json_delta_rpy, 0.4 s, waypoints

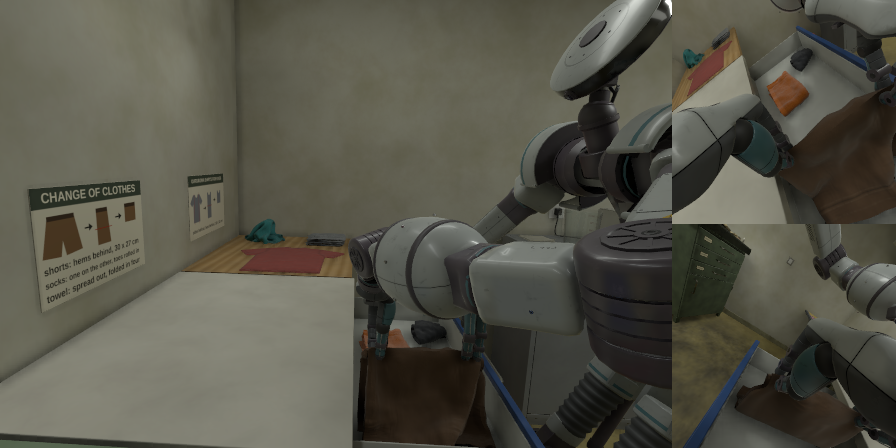R 365 98 889, 0 34 -94, 0 94 34, 2, tips 20 41 154, 30 62 155, 4 64 154. L 568 98 889, 0 14 -99, 0 99 14, 2, tips 22 -40 154, 30 -62 155, 6 -62 154. Base. Camera 627 879 1291, 6 -99 -16, -100 -6 2

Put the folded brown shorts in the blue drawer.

{"right": {"position": {"x": 1.1, "y": -103.8, "z": -97.3}, "rotation": {"roll": 0.0, "pitch": 0.1, "yaw": 0.0}, "grip": 0.00, "thumb": {"thumb_x": 5.4, "thumb_y": 40.2, "thumb_z": -17.2}, "index": {"index_x": -1.7, "index_y": -24.4, "index_z": -12.1}, "middle": {"middle_x": 2.5, "middle_y": -12.9, "middle_z": -6.8}}, "left": {"position": {"x": 0.7, "y": -103.1, "z": -95.8}, "rotation": {"roll": 5.9, "pitch": -0.2, "yaw": 0.2}, "grip": 0.00, "thumb": {"thumb_x": 3.7, "thumb_y": -39.9, "thumb_z": -17.0}, "index": {"index_x": -1.6, "index_y": 26.0, "index_z": -12.3}, "middle": {"middle_x": 0.4, "middle_y": 11.1, "middle_z": -6.0}}, "base": {"forward": -0.1, "left": 0.0, "turn_left": 0.0}}
